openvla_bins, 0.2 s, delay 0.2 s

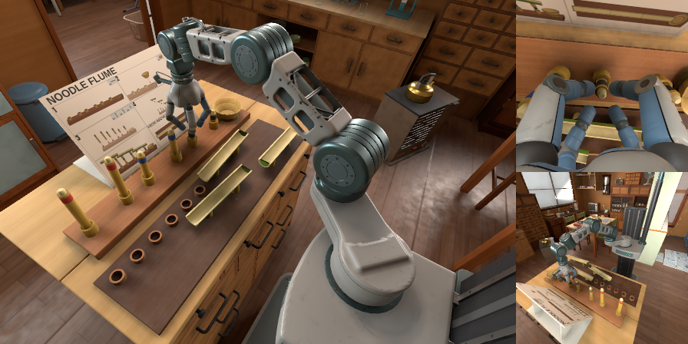R -220 -157 896, -4 67 74, 94 -22 25, 34, tips 0 -27 157, 27 0 158, 0 27 157, -27 0 157. Base. Camera 694, 6 -67 -74

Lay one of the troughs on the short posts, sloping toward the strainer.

133 130 126 127 95 86 57 128 128 128 128 128 128 128 128 128 128 128 128 128 128 128
